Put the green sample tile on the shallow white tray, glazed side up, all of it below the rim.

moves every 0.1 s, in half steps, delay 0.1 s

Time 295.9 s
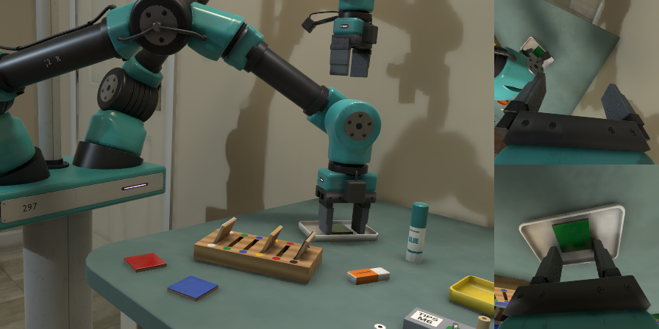C510 R546562457500600500598500520053 L554493507500600500560500580094

R500434500
R500440500
R500452500
R500472500
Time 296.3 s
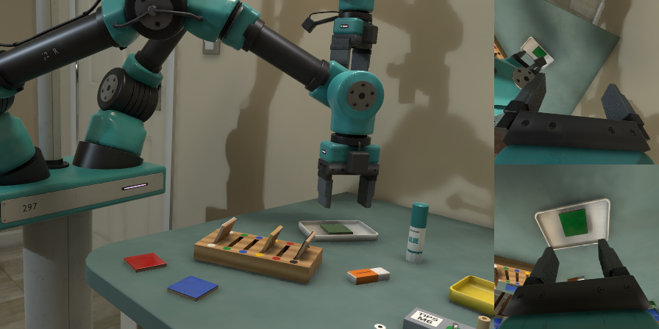C510 R546548457500600500598500520071 L554493507500600500560500580094

R501486499
R500494500
hold
hold
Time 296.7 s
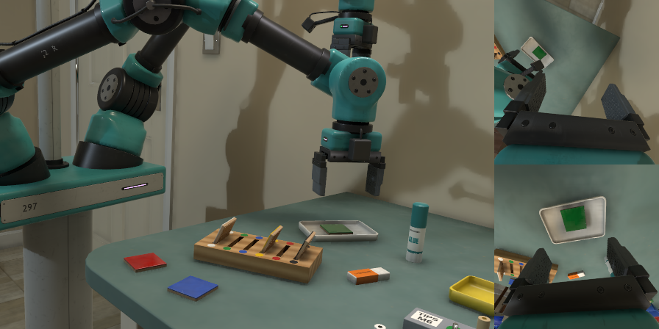C510 R546544457500600500598500520093 L554493507500600500560500580094

hold
hold
hold
hold
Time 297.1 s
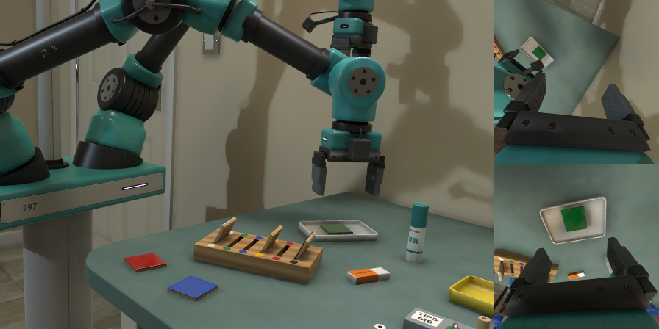C510 R546544457500600500598500520093 L554493507500600500560500580094

hold
hold
hold
hold
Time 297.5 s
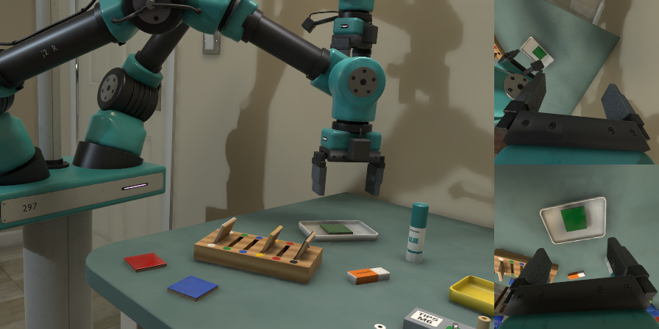C510 R546544457500600500598500520093 L554493507500600500560500580094

done
